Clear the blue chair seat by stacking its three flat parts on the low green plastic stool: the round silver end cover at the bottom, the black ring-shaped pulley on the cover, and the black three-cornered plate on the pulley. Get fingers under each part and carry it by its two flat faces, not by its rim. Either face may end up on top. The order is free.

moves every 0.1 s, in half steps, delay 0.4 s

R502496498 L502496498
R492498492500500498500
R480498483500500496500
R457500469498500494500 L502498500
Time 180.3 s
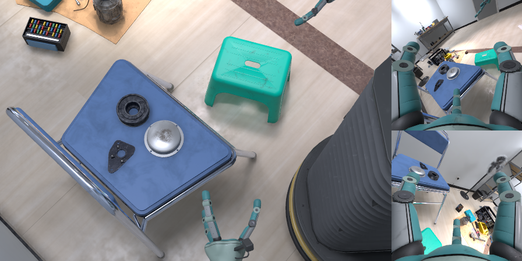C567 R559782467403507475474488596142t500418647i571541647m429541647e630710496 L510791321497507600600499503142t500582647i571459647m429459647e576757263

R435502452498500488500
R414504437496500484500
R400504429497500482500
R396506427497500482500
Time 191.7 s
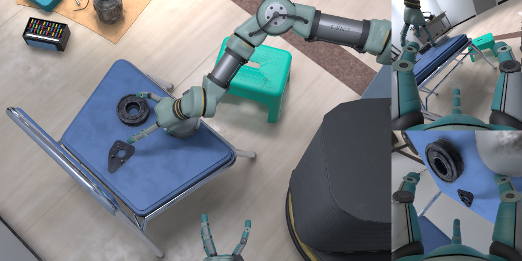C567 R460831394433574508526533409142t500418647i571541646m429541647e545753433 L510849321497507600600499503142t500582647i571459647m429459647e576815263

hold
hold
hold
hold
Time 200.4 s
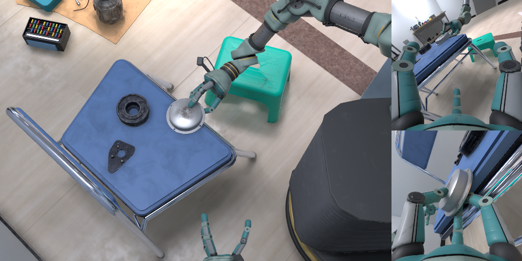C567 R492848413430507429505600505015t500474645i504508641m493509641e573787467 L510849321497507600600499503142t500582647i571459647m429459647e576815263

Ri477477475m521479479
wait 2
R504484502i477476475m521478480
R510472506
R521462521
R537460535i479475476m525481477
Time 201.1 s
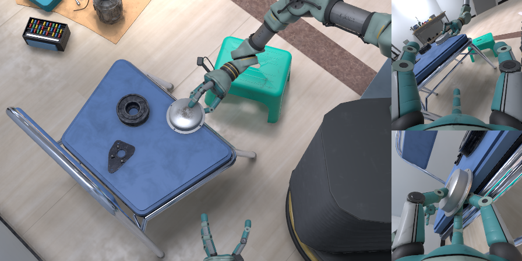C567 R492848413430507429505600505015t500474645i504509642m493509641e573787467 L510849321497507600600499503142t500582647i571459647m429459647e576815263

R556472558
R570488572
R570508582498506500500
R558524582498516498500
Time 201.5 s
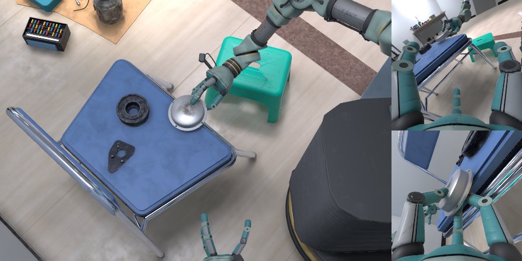C567 R495844416429508429505600506015t500474645i504508642m493509641e576782472 L510849321497507600600499503142t500582647i571459647m429459647e576815263

R530540571500528496500
R504548560500536496500i479474476
R490552552500542496500
R492552552500544496500
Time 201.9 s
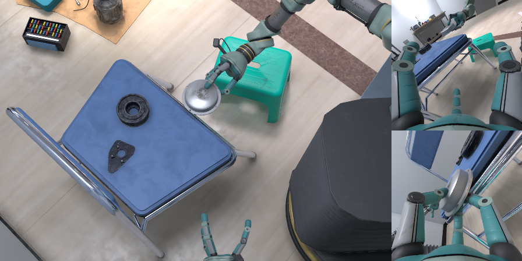C567 R505844428428508431506600505015t500474645i504508642m494509641e584780479 L510849321497507600600499503142t500582647i571459647m429459647e576815263

R498552552500544494500
R502552554500542494500t500534480i480473476
R508552554500542494500
R516552557500544494500
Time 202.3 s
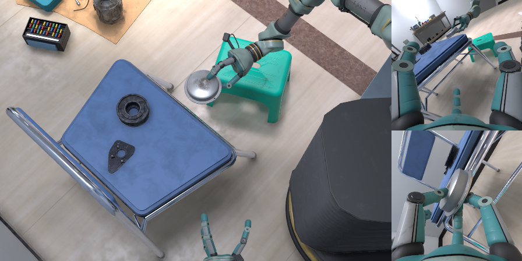C567 R506853440415510448509599503015t500474645i504508642m494509641e590785481 L510849321497507600600499503142t500582647i571459647m429459647e576815263

R524550557500544494500
R528550557502544494500
R534548557502544496500
R540550557500544496500i481473477
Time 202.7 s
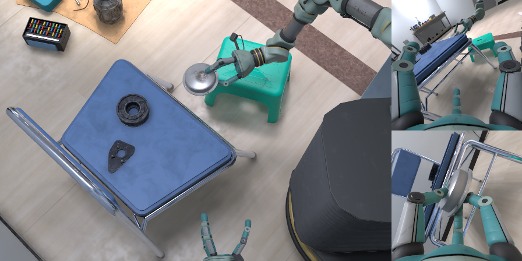C567 R507864452404514476514599500014t500474645i504508642m494509641e593794479 L510849321497507600600499503142t500582647i571459647m429459647e576815263

R548548557500544496500
R552548556500544494500
R560544554500542494500
R566544552500542494500
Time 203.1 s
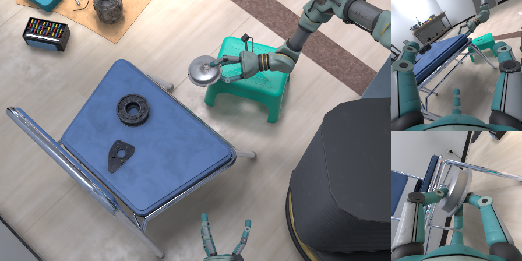C567 R511873462402517499517598497014t500474645i504508642m494509641e596799478 L510849321497507600600499503142t500582647i571459647m429459647e576815263

R573542550502544494500i482472478
R575542546502544494500
R581540544502544496500e527536481
R585538541500542496500e527536481
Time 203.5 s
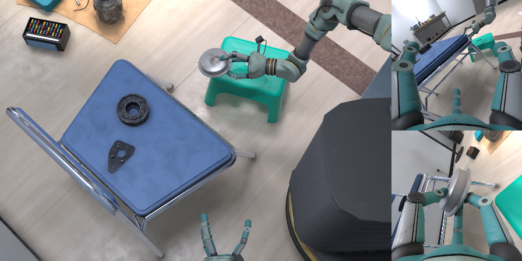C567 R521882473405521525519598491014t500474645i504508642m494509641e601805475 L510849321497507600600499503142t500582647i571459647m429459647e576815263

R583536536500540496500e527534479
R575536532500536496500e525534479
R551540520500524498500t499535479i482472478
R530542511502514498500
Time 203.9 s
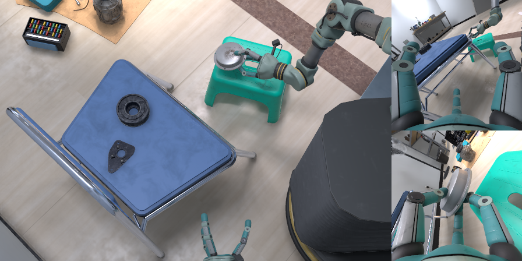C567 R537892483418525552520597486014t500474645i505508642m495508641e608813472 L510849322497507600600499503142t500582647i571459647m429459647e576815263

R510542502
R504538500t499535479i483471478m523483479
R500524498
R500510498
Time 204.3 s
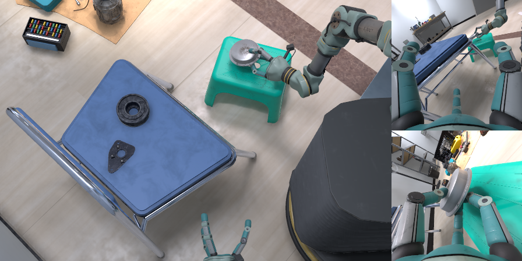C567 R548898488428526564520596482014t500474645i505508643m495509641e611818469 L510849322497507600600499503142t500582647i571459647m429459647e576815263

hold
hold
hold
R500498500500500502500t499535479i482471478m520482479
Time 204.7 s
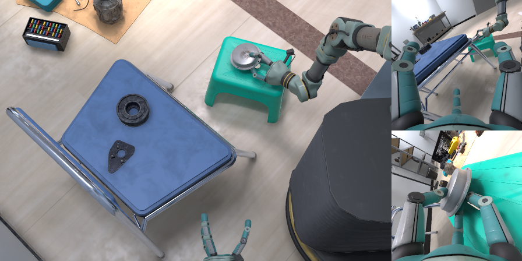C567 R548905488429526565520596483014t500474645i506508643m496509641e611824463 L510849321497507600600499503142t500582647i571459647m429459647e576815263

R496502500
R494506500
R492506498
R492506498
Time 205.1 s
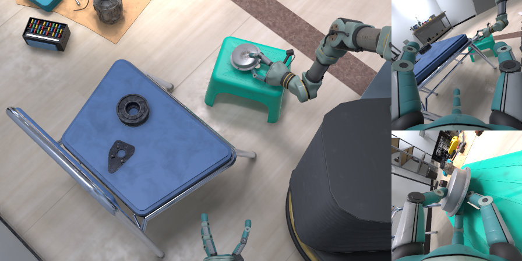C567 R548905488429526565520596483014t500474645i507508643m496509641e611824463 L510849321497507600600499503142t500582647i571459647m429459647e576815263

R494508498t499535479i483471479m520481480
R498508500
R500510498500500502500
R502510500
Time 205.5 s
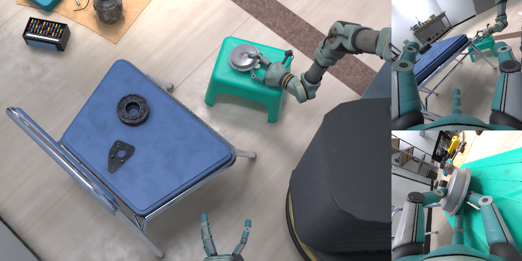C567 R547907488429526565519597482014t500474645i506508643m496509640e610825461 L510849321497507600600499503142t500582647i571459647m429459647e576815263

hold
R500496500
R500494498
Rt499535479i483471480m519481480
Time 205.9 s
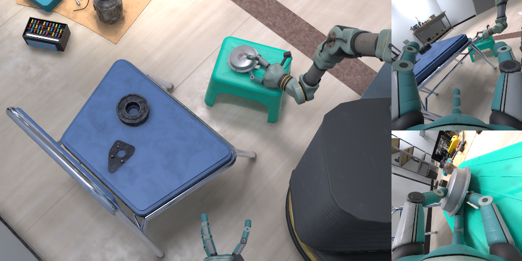C567 R546909488429525565518597482014t500474645i507507643m497509641e609828457 L510849321497507600600499503142t500582647i571459647m429459647e576815263

hold
hold
hold
R502496500t499525487i490481489m510488491
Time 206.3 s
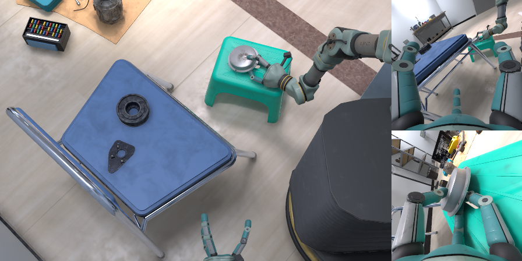C567 R546909488429525565518597482014t500474645i507507644m497509641e609828457 L510849321497507600600499503142t500582647i571459647m429459647e576815263

Rt500485501i503502500m491505505
Rt500472502i504502500m487508507
Rt500469502i505503500m484510507
Rt500472499i504502500m495505502
Rt500491498i501499499m502503498
Rt500502499i498496499m509501495
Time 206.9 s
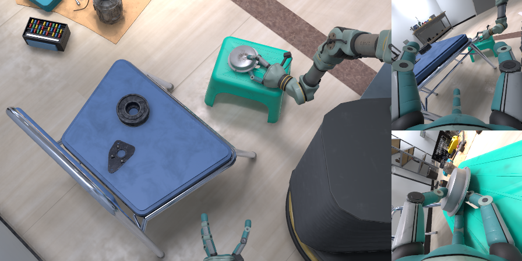C567 R546909488429525565518597482019t500469646i508507644m494510642e609827457 L510849321497507600600499503142t500582647i571459647m429459647e576815263

Rt500507500i494492499
Ri491491498
Rt500503500i491491499m504502498
Ri491493498
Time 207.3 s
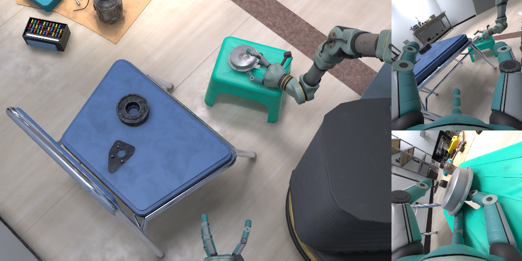C567 R546909488429525565518597482047t500439646i512511644m488512645e609827457 L510849321497507600600499503142t500582647i571459647m429459647e576815263

Ri495497498
Ri499502498
Ri503505498
Ri504505500
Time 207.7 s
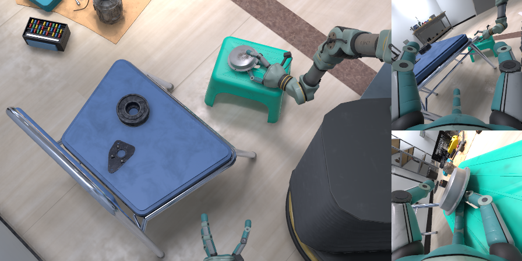C567 R546909488429526565518597482033t500446646i505504644m494511641e609827457 L510849321497507600600499503142t500582647i571459647m429459647e576815263

R502498498
R508496492i503501501
R514496486502500498500i502499500
R521496481i502497500
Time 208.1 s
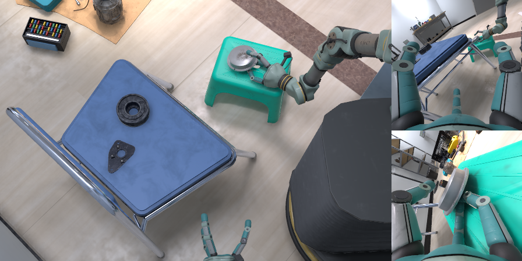C567 R546909488429526565518597482034t500446646i506507643m494511641e609827457 L510849321497507600600499503142t500582647i571459647m429459647e576815263

R523496481i500495499
R525496477i498493498
R527496477i495493497
R529496475i493494496
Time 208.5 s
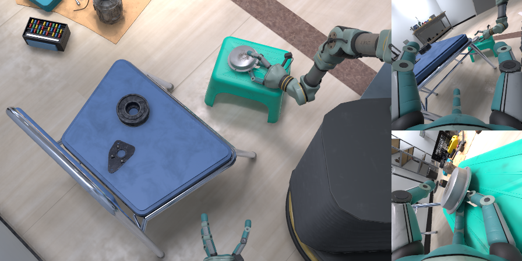C567 R548909487429526565519597482037t500446646i510510644m495511641e610827458 L510849321497507600600499503142t500582647i571459647m429459647e576815263

R527496477i493497497
R519498483i497502499
Ri501505502
Ri503505502
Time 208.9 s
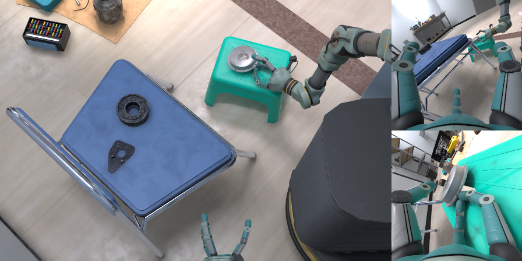C567 R552909483429526566519597483036t500446646i509506644m496512640e613827459 L510849321497507600600499503142t500582647i571459647m429459647e576815263

Ri503504502
hold
R500494498500498500500t500513501i521511504m472510506
R496480494502494502500t500504501i534518503m454519505
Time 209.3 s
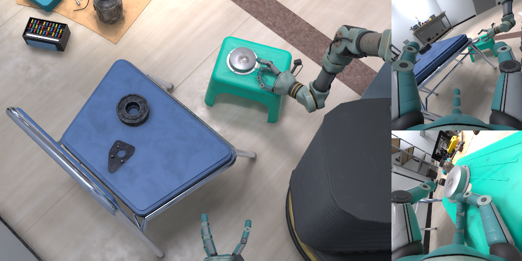C567 R555909480429526566519597483033t500446646i505504642m495513641e615828459 L510849321497507600600499503142t500582647i571459647m429459647e576815263

R486460490502490504500t500494500i539520502m442526500
R466434483500484506500t500480500i534519500m441526490
R445416480498478506500t500477500i529516499m458519490
R417412478490474506500t500476500i526515499m483509499
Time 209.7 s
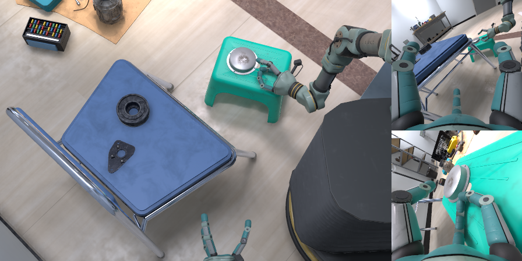C567 R555909479429526565519597483038t500448646i511509644m492513642e615828459 L510849321497507600600499503142t500582647i571459647m429459647e576815263

R395418479484474504500t500484500m502501506e446426552
R381422478478474501500i509505499m509497508
R379422478474474499500t500495499m508497505
R385416475474474497500t500498499
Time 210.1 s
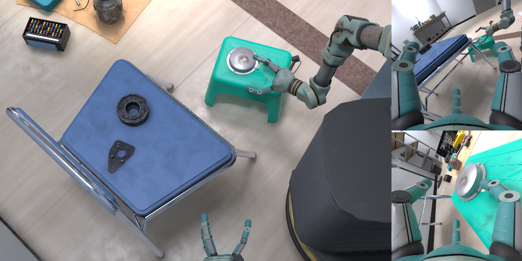C567 R548897476422524557518597484133t500432647i558534647m421543639e613819469 L510849321497507600600499503142t500582647i571459647m429459647e576815263

R391410471474474497500
R397402467474474497500
R403398465474476497500
R411390459474476497500
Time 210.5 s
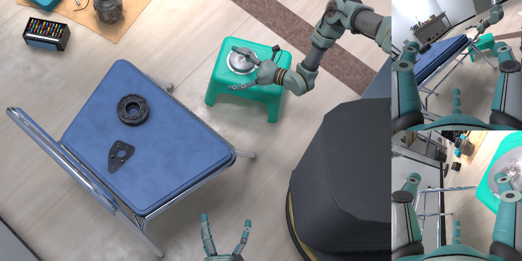C567 R530886472415529543520595475142t500419647i571541646m427542646e605809475 L510849321497507600600499503142t500582647i571459647m429459647e576815263

R421386456474474497500e479424525
R431380450474474499500e485426524
R440378448474476499500
R450374442474476497500
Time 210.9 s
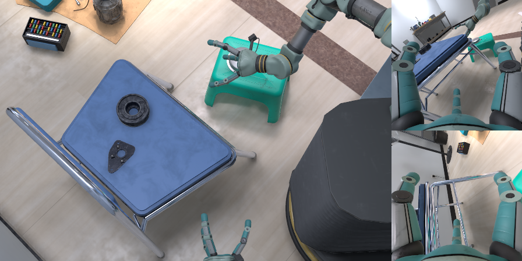C567 R508867466410537522527589463142t500418646i571541646m429541646e598792482 L510849321497507600600499503142t500582647i571459647m429459647e576815263

R460372439474474497500
R472372435472474497500
R476376431474476499500
R470388421474482499500
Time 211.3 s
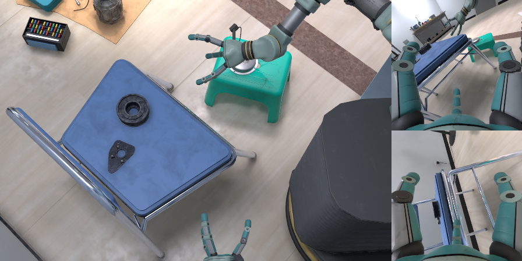C567 R496847456408540502535582454142t500418646i571541646m429541646e596779486 L510849321497507600600499503142t500582647i571459647m429459647e576815262

R455408409476488497500
R433444396478498495500e411484455
R417476392482508495500
R409498391486516496500
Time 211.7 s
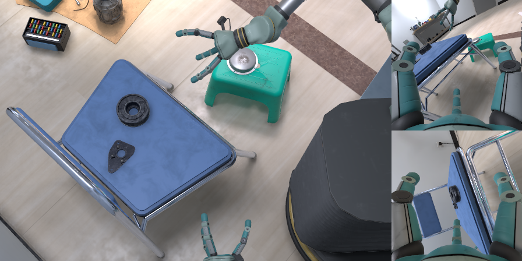C567 R490825444410540482543573447142t500418646i571541646m429541646e596769488 L510849321497507600600499503142t500582647i571459647m429459647e576815262

R407506391488520496500
R405508391488520496500
R405508391488520496500
R405506391486520496500
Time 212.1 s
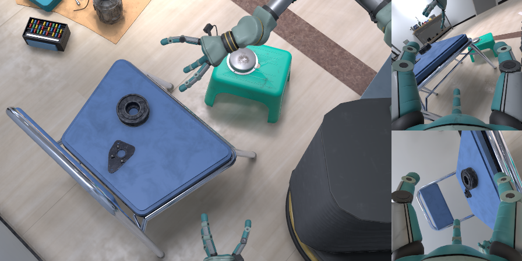C567 R480816428411539475546565439142t500418646i571541646m429541646e584767482 L510849321497507600600499503142t500582647i571459647m429459647e576815263

R407506391486520494500
R405506391486520494500
R407506393488520496500
R411506397490518496500
